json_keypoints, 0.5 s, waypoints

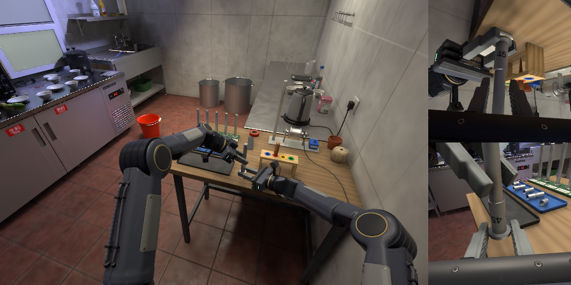R 697 107 74, 34 92 -18, 94 -35 0, 31. L 698 109 146, 33 -71 -62, 91 42 0, 28. Camera 58 28 685, 77 26 -58, 32 -95 0
{"right": {"points": [655.7, -4.1, 95.5, 672.6, 115.5, 74.1, 720.8, 97.7, 74.1]}, "left": {"points": [658.3, 193.8, 220.4, 719.6, 118.6, 145.8, 676.0, 98.5, 145.6]}}

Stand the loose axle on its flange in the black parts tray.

{"right": {"points": [656.3, -4.2, 95.9, 687.4, 110.1, 74.5, 706.2, 103.3, 74.6]}, "left": {"points": [658.3, 193.5, 224.4, 707.4, 112.3, 150.3, 689.3, 103.9, 150.1]}}
